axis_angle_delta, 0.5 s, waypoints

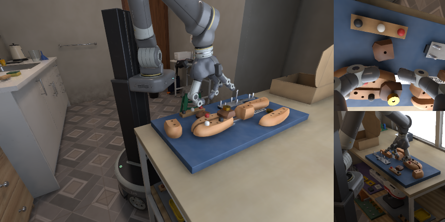R 430 -267 104, 9 15 -98, 53 83 17, 29, tips 0 -28 158, 30 124 158, 0 24 160, -30 123 159. Base. Camera 498 -854 343, -34 83 -43, 93 36 -5

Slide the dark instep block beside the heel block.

position: -1.8 0.6 -3.5; rotation: 0.03 -0.06 1.00 7.9; gripper: 5.2; thumb: 0.0 -1.1 0.3; index: 0.0 0.2 -0.1; middle: 0.0 1.3 0.3; ring: 0.0 0.2 -0.2
base: 0.0 0.0 0.0
